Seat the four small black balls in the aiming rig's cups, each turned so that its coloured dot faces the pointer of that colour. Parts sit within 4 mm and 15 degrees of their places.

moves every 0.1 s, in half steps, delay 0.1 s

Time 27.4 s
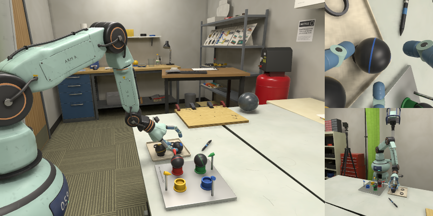C517 R513622480572565524561456435065t500460647i535520647m464521647e453499436

R514520504t500505500i495498500m504498500
R508510503t500505500i495498500m504497500
Rt500505500i496497500m504497500
R500502500t500500501i496497500m504497500
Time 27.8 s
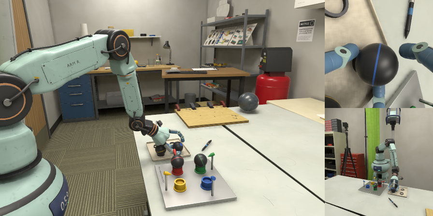C517 R515624481572565524561456435054t500465647i530517647m469518647e455502437

Rt500499500i496497500m505498500
Ri496497500m505498500
Ri499500500m505498500
Rt500504499i497499499m503498499
Rt500508498i492496497m507496497
Rt500511498i488494496m511494496
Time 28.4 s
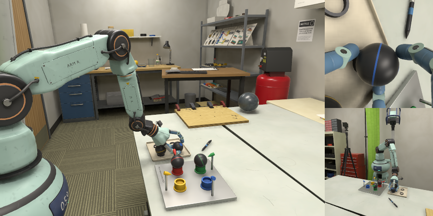C517 R515624481572564524561456435050t500465646i528516647m472516647e455502437

Rt500510498i488493496m512494496
hold
R500494500
R500486500
